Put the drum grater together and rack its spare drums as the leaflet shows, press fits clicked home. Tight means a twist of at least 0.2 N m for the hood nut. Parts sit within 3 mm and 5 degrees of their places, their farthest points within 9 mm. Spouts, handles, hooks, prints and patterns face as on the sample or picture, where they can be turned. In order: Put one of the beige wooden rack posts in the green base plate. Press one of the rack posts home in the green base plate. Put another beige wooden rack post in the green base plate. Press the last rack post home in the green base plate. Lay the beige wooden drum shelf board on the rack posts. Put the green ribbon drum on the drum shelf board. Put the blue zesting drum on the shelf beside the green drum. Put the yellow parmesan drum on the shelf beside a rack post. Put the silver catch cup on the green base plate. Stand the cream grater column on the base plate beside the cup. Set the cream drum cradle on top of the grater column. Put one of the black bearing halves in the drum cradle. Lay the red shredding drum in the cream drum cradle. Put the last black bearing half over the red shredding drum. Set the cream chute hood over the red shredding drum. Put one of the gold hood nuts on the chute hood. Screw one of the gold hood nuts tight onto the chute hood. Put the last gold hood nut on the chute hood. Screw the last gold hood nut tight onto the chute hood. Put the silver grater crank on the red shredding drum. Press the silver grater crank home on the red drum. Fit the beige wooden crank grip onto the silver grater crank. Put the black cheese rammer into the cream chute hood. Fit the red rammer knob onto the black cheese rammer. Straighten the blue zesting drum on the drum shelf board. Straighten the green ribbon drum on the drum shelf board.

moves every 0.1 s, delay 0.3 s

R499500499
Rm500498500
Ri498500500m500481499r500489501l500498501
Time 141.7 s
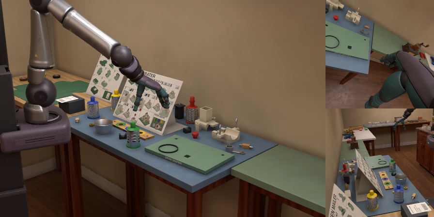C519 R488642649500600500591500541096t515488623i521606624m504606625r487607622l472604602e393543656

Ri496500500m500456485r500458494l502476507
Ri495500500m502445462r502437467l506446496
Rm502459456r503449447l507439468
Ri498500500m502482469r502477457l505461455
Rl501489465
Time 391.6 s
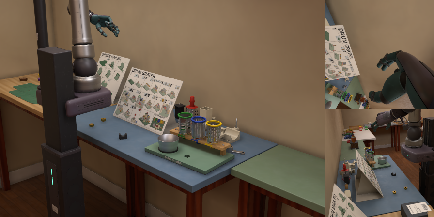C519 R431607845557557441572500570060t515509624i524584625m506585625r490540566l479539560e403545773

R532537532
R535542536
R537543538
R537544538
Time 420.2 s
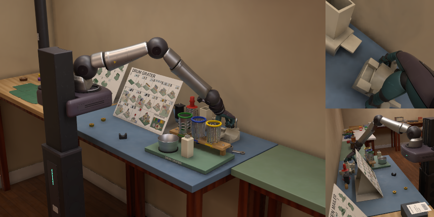C519 R576717771500600500574500568096t515490624i524603625m506603625r490540566l479539559e493606749

hold
Rt500505500m500495500
Rt500503500i500497500m500495500
Rt500503500i500497500m501495500
Rt500504500m501495500
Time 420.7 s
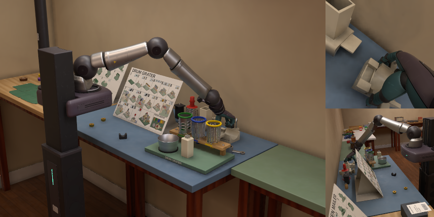C519 R577717771500600500574500568086t515496625i524597626m506598625r490540566l479539559e493606749

Ri500497500m500495500
Rt500503500i500502500m499500500
Rt500501500
Rt500509501i500497500m500496500r500500499
Rt501521500i499489500m500488499r500500497l501501498
Rt501532497i499483500m500482498
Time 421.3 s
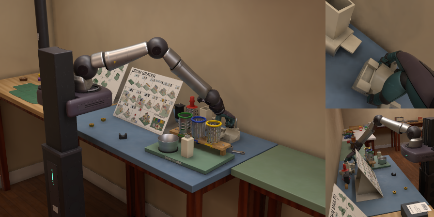C519 R576717771500600500574500568080t515501625i524596626m506594625r490540566l479539559e493606749

Rt501532497r500500497l501500497
R498499500t501533496i499484500m500482498r500500497l500500498
Rl500500498
Rr500500497l500500498
R499498500
R499494500t502532497r500500497l500501498
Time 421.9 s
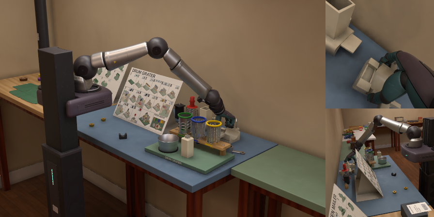C519 R576717771500600500574500568074t515504625i523593625m506593625r490540562l479539556e493606749

R499489499
R498480498500503500500r500501498l500501498
R496472497500507500500
R494467495500512500500
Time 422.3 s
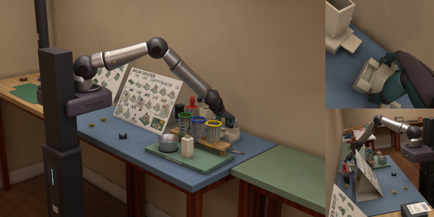C519 R576717771500600500574500568074t515504625i524592625m506593625r490540559l479540554e493605749

R493464492500517500500r499501499l500501499
R493465490500521500500
R492466489500524500500
R492467489500524500500r500501499
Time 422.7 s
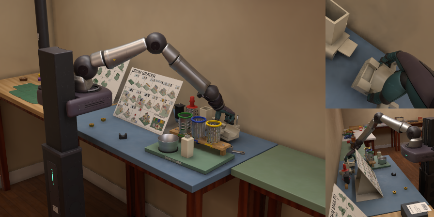C519 R576709770500600500579500561074t516503625i523592625m506592625r490541557l478541552e490596750

R491467489499525499500
R491466489499525499500
R491467489499525500500
R491467488500524500500
